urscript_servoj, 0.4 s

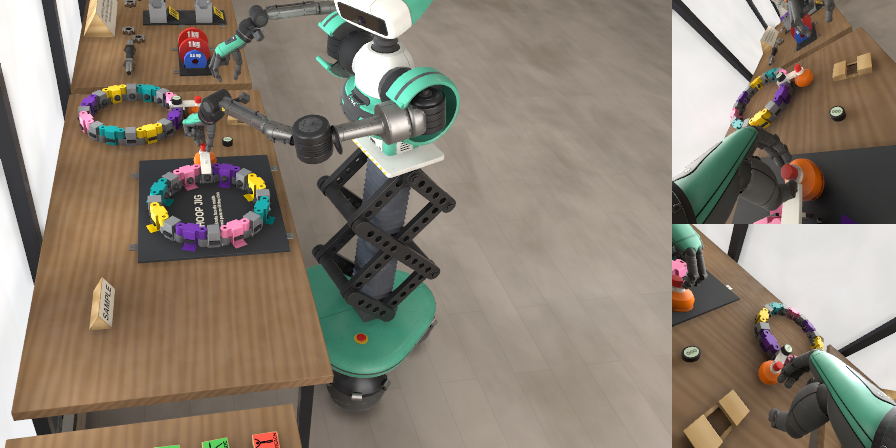R joints 97 132 -95 125 87 -48 3, 298 -530 147, 2 2 -100, 98 -18 1, 37, tips 15 21 124, 23 73 126, 6 73 126, -10 40 66, -21 39 60. L joints 84 -7 -88 62 84 -50 -11, 474 -245 89, 0 -1 -100, -22 98 -1, 25, tips 15 -26 124, 24 -67 125, 7 -66 125, -10 -41 61, -21 -40 55. Torso joints 249. Base. Camera 1001 1449 1187, -40 -68 -62, -89 45 8
servoj([1.6886, 2.3110, -1.6575, 2.1738, 1.5102, -0.8405, 0.0584]) # right
rq_move(156) # right
set_thumb([0.015, 0.021, 0.124]) # right
set_index([0.023, 0.073, 0.126]) # right
set_middle([0.006, 0.073, 0.126]) # right
set_ring([-0.010, 0.040, 0.066]) # right
set_little([-0.021, 0.039, 0.060]) # right
servoj([1.4689, -0.1163, -1.5372, 1.0908, 1.4654, -0.8786, -0.1833]) # left
rq_move(188) # left
set_thumb([0.015, -0.026, 0.124]) # left
set_index([0.024, -0.067, 0.125]) # left
set_middle([0.007, -0.066, 0.125]) # left
set_ring([-0.010, -0.041, 0.061]) # left
set_little([-0.021, -0.040, 0.055]) # left
set_torso([0.249])
set_base([0.000, 0.000, 0.0000])

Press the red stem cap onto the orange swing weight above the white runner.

rq_move(155) # right
set_index([0.023, 0.072, 0.126]) # right
set_middle([0.006, 0.072, 0.126]) # right
servoj([1.5015, -0.1116, -1.5212, 1.1159, 1.4613, -0.9106, -0.1578]) # left
rq_move(187) # left
set_thumb([0.015, -0.027, 0.124]) # left
set_ring([-0.010, -0.041, 0.064]) # left
set_little([-0.021, -0.039, 0.059]) # left
set_base([0.000, 0.000, 0.0002])
